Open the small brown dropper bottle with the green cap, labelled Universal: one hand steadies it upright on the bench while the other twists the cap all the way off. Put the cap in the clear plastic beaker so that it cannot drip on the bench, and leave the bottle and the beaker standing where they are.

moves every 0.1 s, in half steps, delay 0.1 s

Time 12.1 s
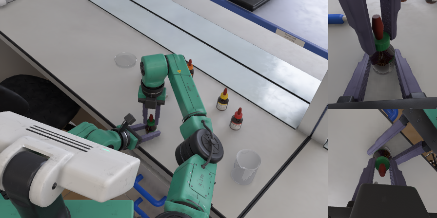C547 R504721442500600500400500498025e534670376 L507732445563544564571500430038e413699361

R499498496500392500500
R499498498500392500500
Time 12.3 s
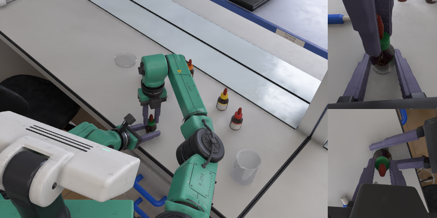C547 R504720442500600500409500459025e534669376 L507732445563544564571500430038e413699361

R499498498500392500500e491502503
R499498496499392498500
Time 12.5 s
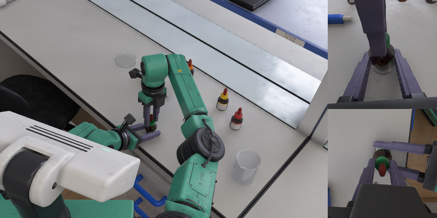C547 R504720442500600500432500427025e535669376 L507732445563544564571500430038e413699361

R499498496499392498500
R499498496500394500500
